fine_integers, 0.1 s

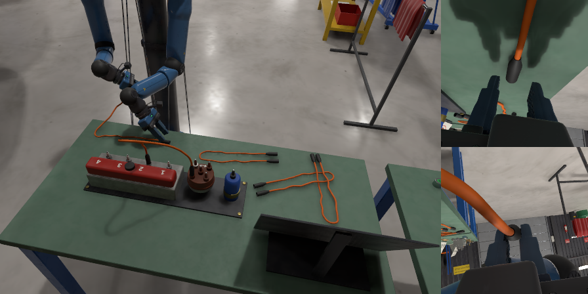R 267 70 127, -28 77 -57, -94 -34 0, 17. L 473 217 44, 3 57 -82, -100 5 0, 37. Base. Camera 1397 622 930, -71 -11 -70, -19 98 3
26694,7044,12663,-19552,13729,10217,1667,47279,21714,4384,-18241,19118,5762,3655,0,0,0

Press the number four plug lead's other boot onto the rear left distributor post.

26676,7042,12672,-19554,13746,10191,0,47637,22160,2576,-18274,19085,5749,3355,7,10,6
